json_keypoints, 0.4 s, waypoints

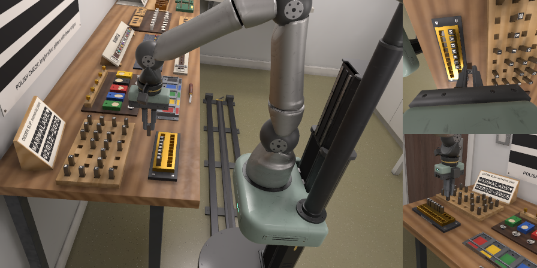R 433 -17 104, 0 1 -100, 100 -1 0, 11. Base. Camera 351 773 687, -8 -79 -60, -99 1 11
{"arm": {"points": [433.3, -18.0, 224.0, 417.8, -17.3, 104.0, 448.7, -17.5, 104.0]}, "base": [0.0, 0.0, 0.000]}

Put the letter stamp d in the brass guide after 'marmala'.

{"arm": {"points": [395.1, -44.8, 218.1, 384.5, -44.4, 98.2, 404.5, -44.5, 98.1]}, "base": [0.0, -0.2, 0.000]}
